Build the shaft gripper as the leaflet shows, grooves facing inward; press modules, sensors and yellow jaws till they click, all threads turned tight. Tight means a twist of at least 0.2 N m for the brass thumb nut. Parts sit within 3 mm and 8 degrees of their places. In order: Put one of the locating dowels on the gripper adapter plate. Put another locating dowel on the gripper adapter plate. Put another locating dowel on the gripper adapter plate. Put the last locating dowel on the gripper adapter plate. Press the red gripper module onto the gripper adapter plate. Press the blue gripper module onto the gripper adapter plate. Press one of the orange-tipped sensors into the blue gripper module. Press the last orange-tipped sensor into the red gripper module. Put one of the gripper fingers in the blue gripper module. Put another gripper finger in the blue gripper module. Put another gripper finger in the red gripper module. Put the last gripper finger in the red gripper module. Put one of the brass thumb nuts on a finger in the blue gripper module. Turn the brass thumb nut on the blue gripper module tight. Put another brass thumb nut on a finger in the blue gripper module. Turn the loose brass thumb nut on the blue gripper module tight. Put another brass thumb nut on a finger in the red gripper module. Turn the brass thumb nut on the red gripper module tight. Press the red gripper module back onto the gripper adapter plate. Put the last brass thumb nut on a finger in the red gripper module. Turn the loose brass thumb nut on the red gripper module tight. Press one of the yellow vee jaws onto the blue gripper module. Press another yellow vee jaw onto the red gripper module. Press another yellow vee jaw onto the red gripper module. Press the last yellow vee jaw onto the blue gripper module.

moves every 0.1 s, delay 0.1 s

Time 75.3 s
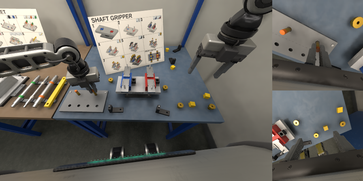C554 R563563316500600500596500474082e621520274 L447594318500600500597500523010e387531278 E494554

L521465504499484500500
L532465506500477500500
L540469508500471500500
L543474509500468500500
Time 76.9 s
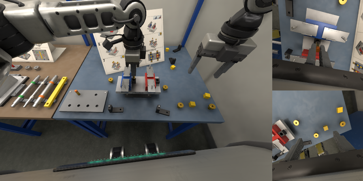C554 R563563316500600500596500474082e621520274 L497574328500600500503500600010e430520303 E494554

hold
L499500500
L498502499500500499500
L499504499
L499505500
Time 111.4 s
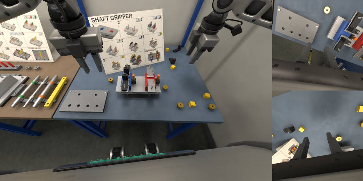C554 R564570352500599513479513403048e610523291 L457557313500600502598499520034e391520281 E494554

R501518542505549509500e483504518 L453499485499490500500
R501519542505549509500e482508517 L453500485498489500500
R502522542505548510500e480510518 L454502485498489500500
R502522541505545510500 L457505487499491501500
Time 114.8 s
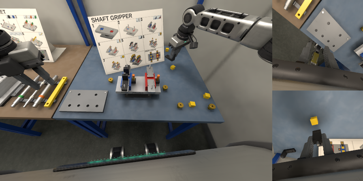C554 R556584375499599516419508442023e593528305 L421563302500600500589500546034e373525251 E494554

R475474468492454495500e497487502
R475475468492454496500e497489501
R474475468492454498500e495489502
R475476467492454499500e495491502
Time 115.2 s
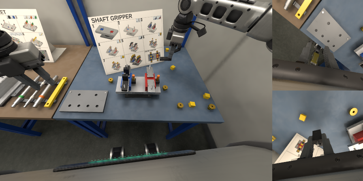C554 R545573361499600505474504403023e593523305 L421563302500600500589500546034e373524251 E494554

R475476468493454500500e493490503
R474478468493454502500e491491504
R474479467492454503500e489493505
R475482467492455504500e489495505
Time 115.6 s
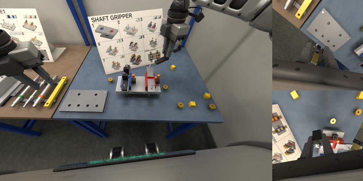C554 R534563347499600493541494409023e590518306 L421562302500600500589500546034e373524251 E494554

R476485467493455506500
R475489467493455507500e489497505
R475495467492456508500e489493504
R478506469493461508500e491500504
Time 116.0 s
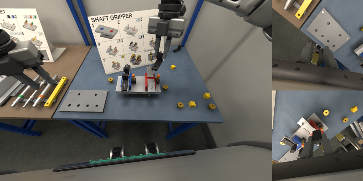C554 R522557331499598480593493464023e585516308 L421562302500600500589500546034e373524251 E494554

R483517473494468507500
R489522481496480505500
R495520490498491503500
R499512496500497501500
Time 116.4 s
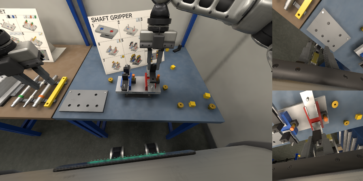C554 R517564323500597474600499495023e583519309 L421562302500600500589500546034e373524251 E494554

R500504499
hold
hold
R501502500
R501504499501500501500
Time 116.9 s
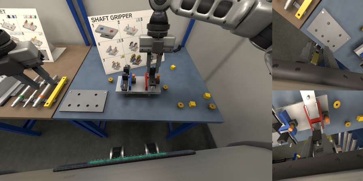C554 R517566322500597474600500497023e583521309 L421562302500600500589500546034e373524251 E494554

hold
R500501499501501500500
R500500500
hold
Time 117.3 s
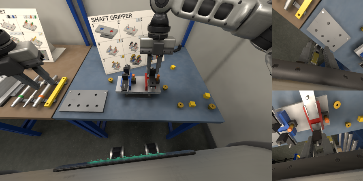C554 R517567322499597476600500496023e584522309 L421562302500600500589500546034e373524251 E494554

hold
R500500500500499500500
R500501500
R500503500
R500504500
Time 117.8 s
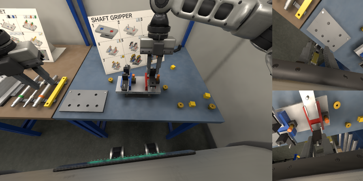C554 R517568322499597476600500497023e584522309 L421562302500600500589500546034e373524251 E494554

R500505500
R500506500
R500505500
R500505500
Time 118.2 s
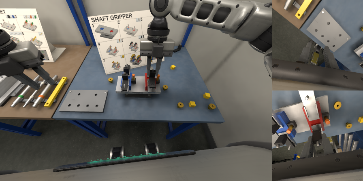C554 R517570322499597476600500497023e584523309 L421562302500600500589500546034e373524251 E494554

R500505500
R500505500
R500505500
R500506500
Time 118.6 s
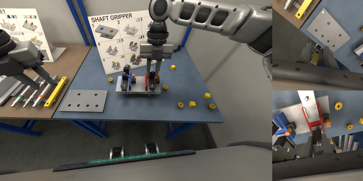C554 R517572322499597476600500497023e584524309 L421562302500600500589500546034e373524251 E494554

R500506500
R500505500
R500505500
R501505500
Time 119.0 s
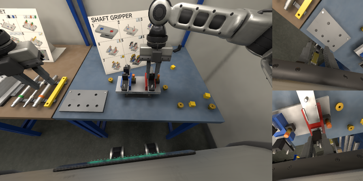C554 R517574322499597476600500497023e584526309 L421562302500600500589500546034e373524251 E494554

R501507500
R500500500500500500500
hold
R500500500501500500500
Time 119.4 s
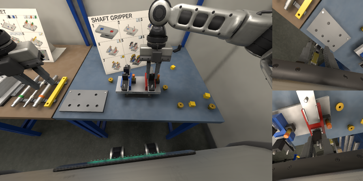C554 R517575322499597475600500497023e584526309 L421562302500600500589500546034e373524251 E494554

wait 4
R500501500
hold
hold
R500501500501500499511
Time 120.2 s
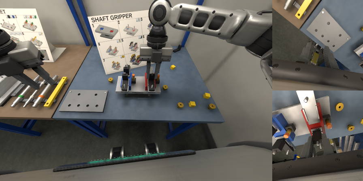C554 R517575322499597475600500497023e585526309 L421562302500600500589500546034e373524251 E494554

hold
hold
hold
hold
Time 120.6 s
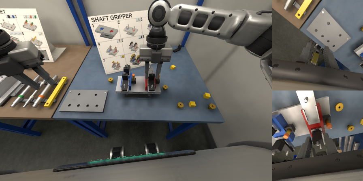C554 R517575322500597476600499497034e584526309 L421562302500600500589500546034e373524251 E494554

hold
R500481502 L500489500
R502465504 L500478500500499500500
R509464502501501500500 L500468500500498500500
R519473499503503499500 L500464500500498500500
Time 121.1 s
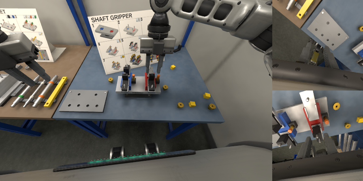C554 R518565323500597477600500497034e584522309 L421556302500600500588500547034e373523252 E494554

R532481496505506499500 L501463500500498500500e504485508
R542486494506507499514 L500467500500498500500e504481505
R547491492507508498500 L500476500500498500500e503485503
R548494492507508498500 L500485500500498500500e502490501
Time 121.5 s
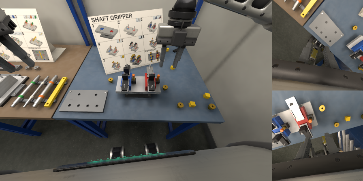C554 R532558321499599485599499488048e595519303 L421541302500600501587499549034e375517255 E494554

R548497492507508498500 L500493500
R548500492507508499500e537503461
R543504492506507499500e533504461
R537507493505506499500e526507465
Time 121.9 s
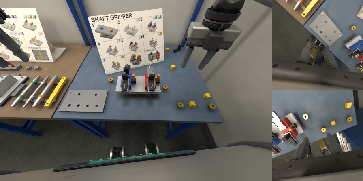C554 R555557317500600497597499475048e615520283 L421538302500600500586500550034e375514255 E494554

R527512495504505499500e517506473
R517514497
R507509499
R502503500
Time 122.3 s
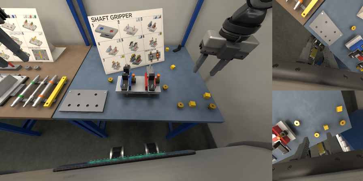C554 R563562316500600500595500470048e621522275 L421538302500600500586500550034e375514255 E494554

hold
hold
B501500503
B503500514
B507500529
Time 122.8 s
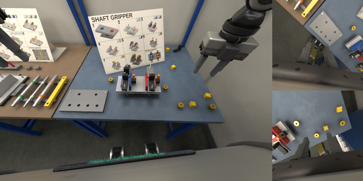C554 R563562316500600500595500470048e621522275 L421538302500600500586500550034e375514256 E494554

R499500501 L499500499 B510500543
B513501555
R499500500 L499500500 B515501564
R499500500 B517501570
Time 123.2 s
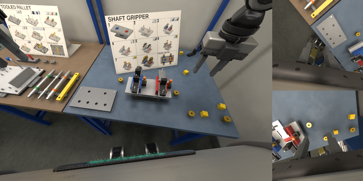C554 R563562316500600500595500470048e621522275 L421538302500600500586500550034e375514255 E494554

L499501500 B517501573
B517501572
R499500500 B516501568
B514501561
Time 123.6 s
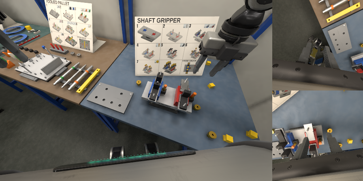C554 R563562316501600500595499470048e622522271 L421538302500600500586499550034e376515257 E494554

B512501551
R501500499 B509500538
L501499500 B505500523
L502499500 B502500509
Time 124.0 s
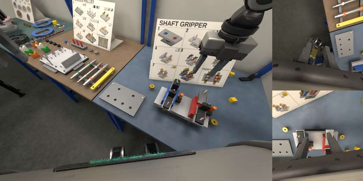C554 R563562316501600500595499470048e621522274 L421538302501600500586499550034e375515256 E494554

R501500499
R501500499 L501500501
hold
hold
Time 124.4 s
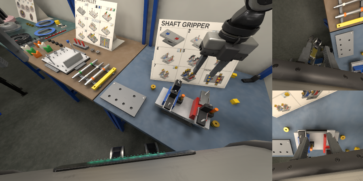C554 R563562316501600500595500470048e621522275 L421538302500600500586500550034e375514255 E494554

R502499500500502500500
R512493501500513499500
R523487503500525499500
R533486506500536498500
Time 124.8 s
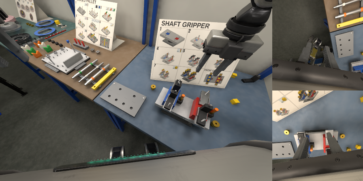C554 R568559316501600500588499453048e622522272 L421538302500600500586500550034e375514256 E494554

R540488509501544497500
R544493511502548496500
R544499511502548495500
R543504512503549494500
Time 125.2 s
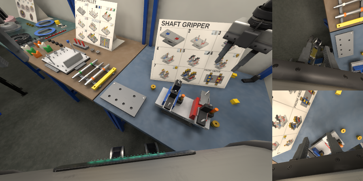C554 R586556320506600499538497408048e625523266 L421538302500600500586499550034e375514256 E494554

R543506512504549493500
R543507511506549493500
R543508511507548494500
R544508511508548494500
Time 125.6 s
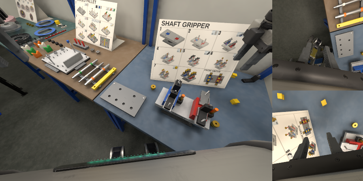C554 R603558325514599499475503403048e626524263 L421538302500600500586499550034e375514255 E494554

R544509511508548494500
R543509510509548493500
R543510510510548493500
R544511510511548493500e499499501
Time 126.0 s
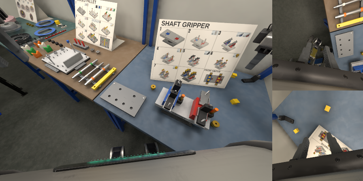C554 R622562329522597498418518445048e626525262 L421538302500600500586499550034e375514255 E494554

R544512509512547492500e498499502
R543513509513547492500e498501503
R543515509515547492500e497501506
R543516510516546492500
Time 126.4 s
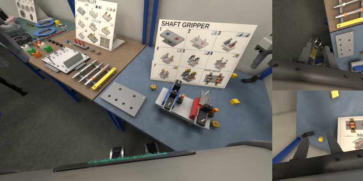C554 R643569333532595496408532524048e626525264 L421538302500600500586500550034e375514255 E494554

R542518511517545492500
R541522512519545492500
R540524513521544491500
R537527515522540492500
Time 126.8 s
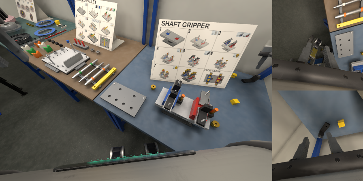C554 R659576337540592496443528577048e624526267 L421538302500600500586499550034e375514255 E494554

R533528516522536493500
R525524514519529495500
R517519511515520497500
R509511507509510499500
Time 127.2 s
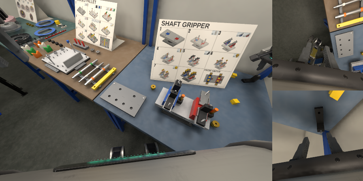C554 R673588343548588501493503600048e620531276 L421538302500600500586499550034e375514255 E494554

hold
hold
hold
R501508502500500499500
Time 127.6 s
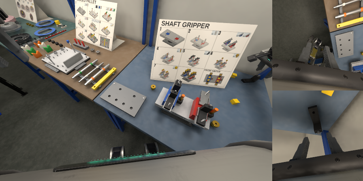C554 R674589344548588502495500600048e620531276 L421538302500600500586500550034e375514255 E494554

R503516503
R503520503
R504519502
R503515501
